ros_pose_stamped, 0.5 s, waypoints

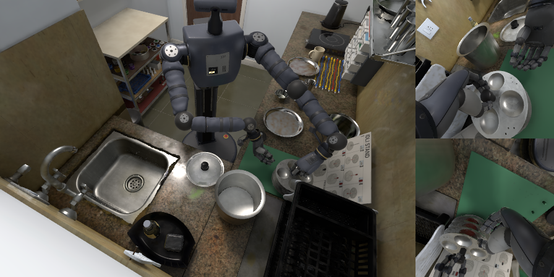R 596 150 116, 80 56 -20, -17 -11 -98, 18, tips 15 30 124, 21 64 126, 4 63 125, -13 64 122, -28 66 109. L 695 229 152, 0 0 -100, -21 98 0, 24, tips 15 -27 124, 24 -66 125, 6 -66 125, -10 -43 56, -22 -41 51. Base. Camera 1011 -303 1028, -56 16 -81, 26 96 1
right_pose: {position: {x: 0.5955, y: 0.1504, z: 0.1161}, orientation: {x: -0.687, y: 0.360, z: -0.291, w: 0.559}}
right_gripper: {position: 0.0179}
right_thumb: {thumb_x: 0.0148, thumb_y: 0.0305, thumb_z: 0.1243}
right_index: {index_x: 0.0207, index_y: 0.0637, index_z: 0.1257}
right_middle: {middle_x: 0.0038, middle_y: 0.0631, middle_z: 0.1249}
right_ring: {ring_x: -0.0128, ring_y: 0.0636, ring_z: 0.1215}
right_little: {little_x: -0.0278, little_y: 0.0661, little_z: 0.1088}
left_pose: {position: {x: 0.6946, y: 0.2287, z: 0.1524}, orientation: {x: -0.104, y: 0.995, z: 0.000, w: 0.000}}
left_gripper: {position: 0.0242}
left_thumb: {thumb_x: 0.0151, thumb_y: -0.0271, thumb_z: 0.1242}
left_index: {index_x: 0.0244, index_y: -0.0663, index_z: 0.1251}
left_middle: {middle_x: 0.0056, middle_y: -0.0664, middle_z: 0.1247}
left_ring: {ring_x: -0.0099, ring_y: -0.0429, ring_z: 0.0557}
left_little: {little_x: -0.0219, little_y: -0.0414, little_z: 0.0509}
base: {forward: 0.0000, left: 0.0000, turn_left: 0.000}

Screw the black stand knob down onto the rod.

right_pose: {position: {x: 0.5957, y: 0.1501, z: 0.1160}, orientation: {x: -0.687, y: 0.360, z: -0.291, w: 0.559}}
right_thumb: {thumb_x: 0.0152, thumb_y: 0.0303, thumb_z: 0.1248}
right_index: {index_x: 0.0206, index_y: 0.0636, index_z: 0.1257}
right_middle: {middle_x: 0.0038, middle_y: 0.0630, middle_z: 0.1249}
right_ring: {ring_x: -0.0128, ring_y: 0.0640, ring_z: 0.1214}
right_little: {little_x: -0.0278, little_y: 0.0662, little_z: 0.1088}
left_pose: {position: {x: 0.6939, y: 0.2262, z: 0.1529}, orientation: {x: -0.324, y: 0.946, z: 0.002, w: -0.001}}
left_gripper: {position: 0.0386}
left_thumb: {thumb_x: 0.0157, thumb_y: -0.0171, thumb_z: 0.1237}
left_index: {index_x: 0.0245, index_y: -0.0748, index_z: 0.1251}
left_middle: {middle_x: 0.0056, middle_y: -0.0746, middle_z: 0.1249}
left_ring: {ring_x: -0.0098, ring_y: -0.0409, ring_z: 0.0579}
left_little: {little_x: -0.0219, little_y: -0.0404, little_z: 0.0519}
base: {forward: -0.0001, left: 0.0000, turn_left: 0.000}
